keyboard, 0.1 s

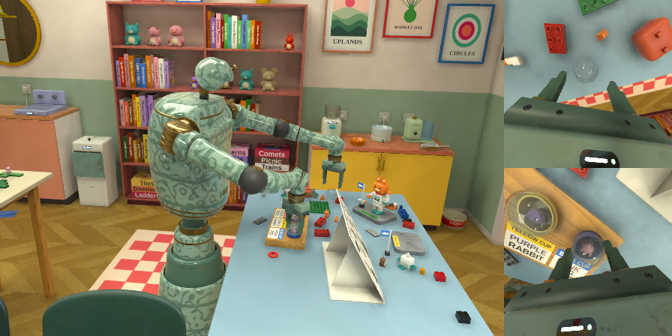R 185 746 1435, 0 100 0, 61 0 -79, 57. L 429 741 1926, 0 100 1, -80 -1 61, 76. Base. Camera 1590, 1 33 95, 100 -2 0

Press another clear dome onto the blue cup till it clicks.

R> f1 w1 x6
